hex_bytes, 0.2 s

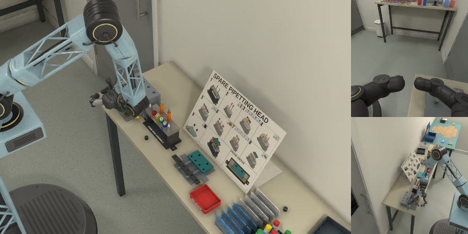R -336 1434 1510, -65 40 64, 70 0 72, 15, tips 0 -20 158, 30 124 157, 0 18 161, -30 124 158. Base. Camera 1509, 0 72 69, 100 0 0

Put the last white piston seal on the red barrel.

91A8337768227C67C8E71800800800800800800800800800800800800800800800
